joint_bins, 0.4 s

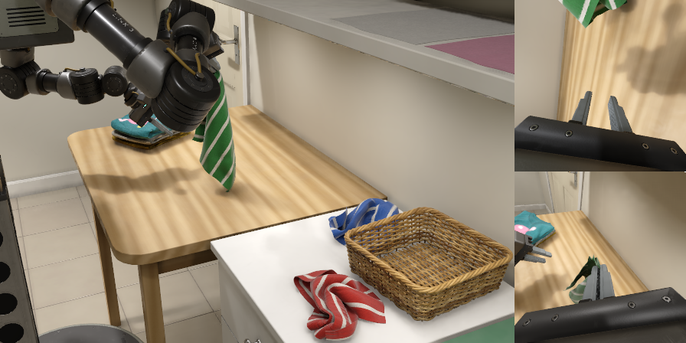R joints 36 38 -47 137 -58 -52 -118, 466 -98 336, 61 55 -57, 79 -43 44, 2. L joints -9 17 -44 115 29 -53 -80, 410 115 119, 68 -20 -70, -70 7 -71, 30. Torso joints 940. Camera -36 -1467 691, 37 83 -40, 91 -42 -2

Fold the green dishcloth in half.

144 123 116 129 106 122 117 12 128 128 128 128 128 128 128 71 128
